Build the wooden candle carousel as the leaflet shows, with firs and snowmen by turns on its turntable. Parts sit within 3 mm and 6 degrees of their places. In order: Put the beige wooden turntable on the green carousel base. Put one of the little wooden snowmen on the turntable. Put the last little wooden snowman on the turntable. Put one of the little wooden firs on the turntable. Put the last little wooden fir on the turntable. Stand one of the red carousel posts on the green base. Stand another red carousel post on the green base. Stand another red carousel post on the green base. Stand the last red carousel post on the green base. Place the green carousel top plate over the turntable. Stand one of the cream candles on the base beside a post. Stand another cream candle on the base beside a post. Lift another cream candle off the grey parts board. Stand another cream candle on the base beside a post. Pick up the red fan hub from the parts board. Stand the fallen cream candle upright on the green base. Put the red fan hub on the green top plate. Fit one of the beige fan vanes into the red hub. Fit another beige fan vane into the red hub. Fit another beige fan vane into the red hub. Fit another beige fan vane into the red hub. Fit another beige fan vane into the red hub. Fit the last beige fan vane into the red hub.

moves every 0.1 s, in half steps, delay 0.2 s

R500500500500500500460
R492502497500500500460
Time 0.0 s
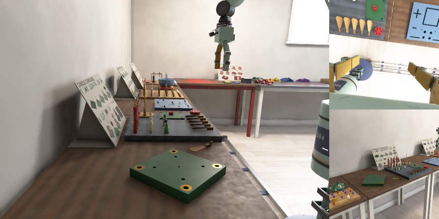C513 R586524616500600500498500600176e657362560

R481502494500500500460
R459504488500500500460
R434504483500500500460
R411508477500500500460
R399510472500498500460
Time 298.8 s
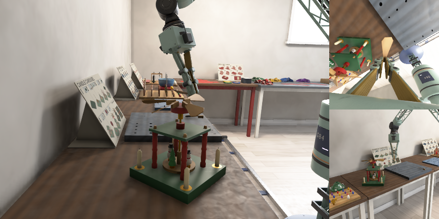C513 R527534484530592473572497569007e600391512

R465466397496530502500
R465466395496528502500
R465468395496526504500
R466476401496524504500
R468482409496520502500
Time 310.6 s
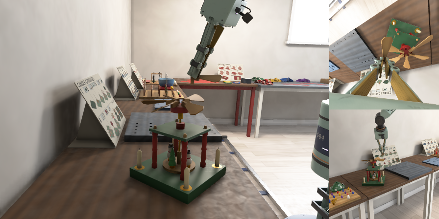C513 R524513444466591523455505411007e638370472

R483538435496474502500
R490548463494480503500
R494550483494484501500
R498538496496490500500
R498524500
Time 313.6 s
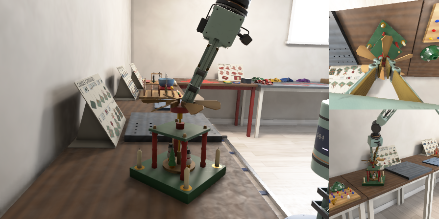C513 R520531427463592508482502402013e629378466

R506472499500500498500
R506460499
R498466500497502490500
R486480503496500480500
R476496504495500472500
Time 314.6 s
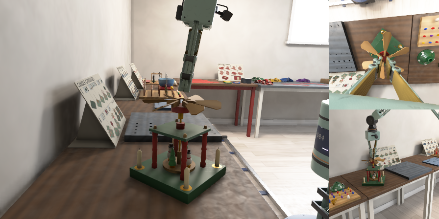C513 R515523428490599503482501402014e618384470

R492514503497500488500
R496514502497500494500
R498510500
hold
hold
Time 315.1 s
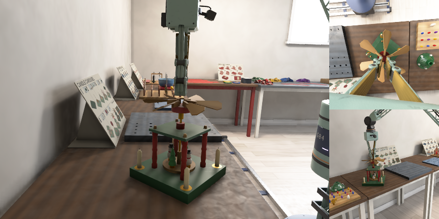C513 R513526429500600500482500402014e610390470

hold
R500500500500500500530
hold
hold
hold
hold
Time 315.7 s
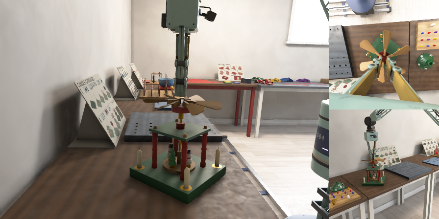C513 R513526428500600500482500402030e610390470

hold
hold
R502502500
R504508502
R504510502
R504510502
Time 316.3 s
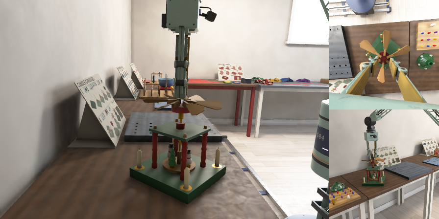C513 R513527429500600500482500402044e610390470

R504510500
R502510500
R500510500
R500508500
R500510500
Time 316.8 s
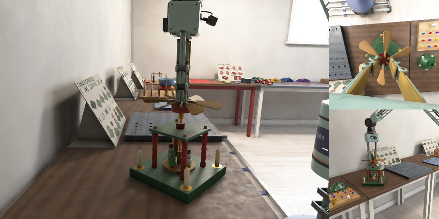C513 R514529429500600500482500402044e610391470

R500500500
hold
hold
hold
hold
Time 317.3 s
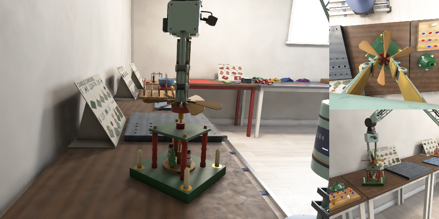C513 R514529429500600500482500402044e610391470

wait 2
R502494500
R502486500
R500476500
R498474500
R500484500
R500494500
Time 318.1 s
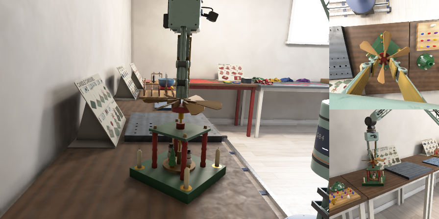C513 R514525429500600500482500402044e612389471

hold
hold
R500488500500500500526
R502474500
R512452499
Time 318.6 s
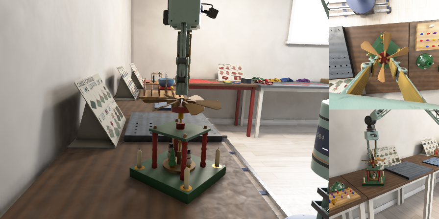C513 R514524429500600500482500402044e612389471

R526440495
R551436491
R575440486
R583448483
R581454486
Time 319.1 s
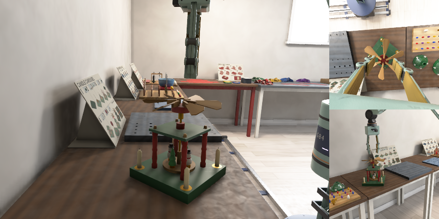C513 R524509427499600500482499402070e624379473

R565462489
R549468491
R531478493
R518486496
R508494499
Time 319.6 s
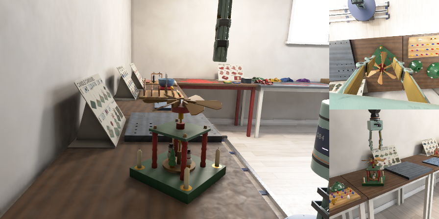C513 R540499424498600500482499402070e638370475

hold
hold
hold
hold
hold
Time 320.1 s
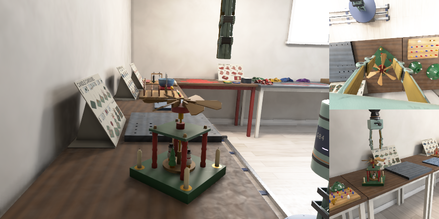C513 R541498424500600500482500402070e638369475

hold
hold
hold
hold
hold
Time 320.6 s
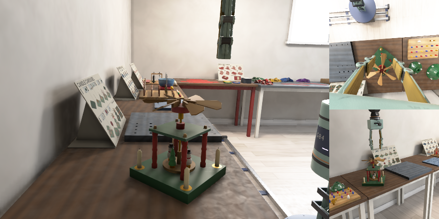C513 R541499424500600500482500402070e638370475

hold
hold
hold
hold
hold
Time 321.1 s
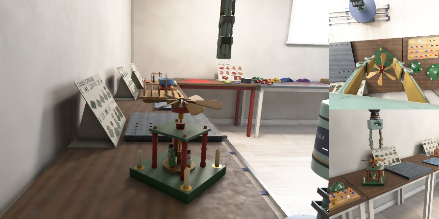C513 R541499424500600500482500402070e638370475

done
